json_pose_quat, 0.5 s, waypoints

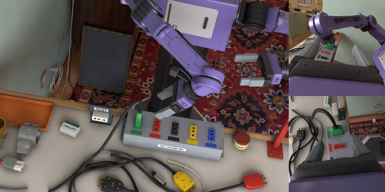R 559 -33 1057, 4 -65 -76, -100 -7 0, 76. L 458 197 1201, 24 -97 -7, -97 -24 2, 94. Camera 1561 0 2244, -65 -6 -75, -20 97 10
{"right": {"position": [0.559, -0.033, 1.057], "rotation": [0.237, 0.686, -0.640, 0.253], "gripper": 0.076}, "left": {"position": [0.458, 0.197, 1.201], "rotation": [0.425, 0.579, -0.447, 0.534], "gripper": 0.094}}

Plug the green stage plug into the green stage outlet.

{"done": true}
